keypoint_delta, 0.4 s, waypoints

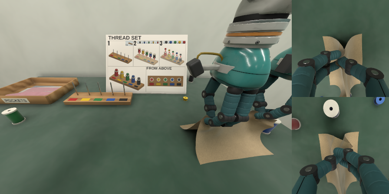R 292 159 185, -1 100 1, 11 1 -99, 0, tips 0 -5 145, 12 -4 145, -12 4 148. L 154 159 166, 2 100 -1, 0 1 100, 0, tips 0 4 142, 12 -6 145, -12 -7 145. Base. Head 3 32. Camera 259, 0 53 85, 100 0 0

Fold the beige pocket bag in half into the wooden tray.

R500473500500500500500500500t500525484i500485491m500476487 L500473500499500500500500500t500484491i500515493m500515493 B500500500
